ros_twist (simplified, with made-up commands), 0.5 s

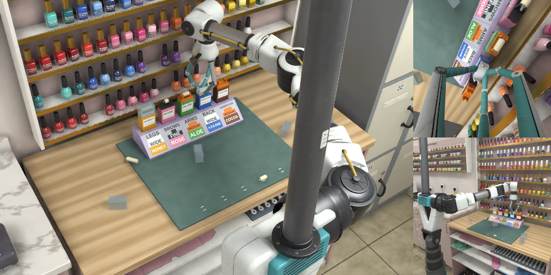R 764 -355 133, 2 0 -100, 100 -7 2, 13, tips 0 -17 196, 4 10 195, -3 10 195. Base. Camera -329 477 1192, 58 -45 -68, -59 -81 4

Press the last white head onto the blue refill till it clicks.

twist: {linear: {x: 0.001, y: -0.001, z: 0.008}, angular: {x: 0.00, y: 0.00, z: 0.00}}
gripper: {position: 0.015}
thumb: {thumb_x: 0.000, thumb_y: -0.078, thumb_z: 0.032}
index: {index_x: 0.073, index_y: 0.059, index_z: 0.050}
middle: {middle_x: -0.072, middle_y: 0.059, middle_z: 0.049}
cmd_vel: {linear: {x: 0.001, y: 0.000}, angular: {z: 0.000}}
